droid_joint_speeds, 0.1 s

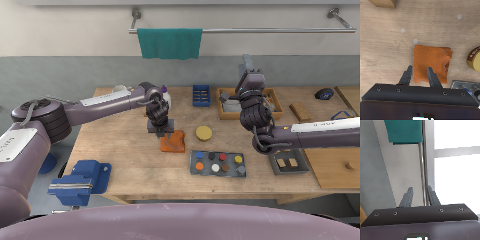R joints 84 51 -134 112 83 -43 -40, 602 -221 383, 99 0 17, -17 0 99, 36. L joints 65 22 -92 75 -70 -20 139, 494 76 55, 4 -3 -100, -1 -100 3, 40. Torso joints 920. Base. Head 0 56. Camera 128 -2 738, 55 0 -83, 0 -100 0

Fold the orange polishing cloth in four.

[0.00, 0.00, 0.00, 0.00, 0.00, 0.00, 0.00, 0.67, -0.11, 0.05, -0.01, -0.11, 0.23, 0.06, -0.21, 0.59, 0.000, 0.000, 0.000, 0.00, 0.00, 0.00]
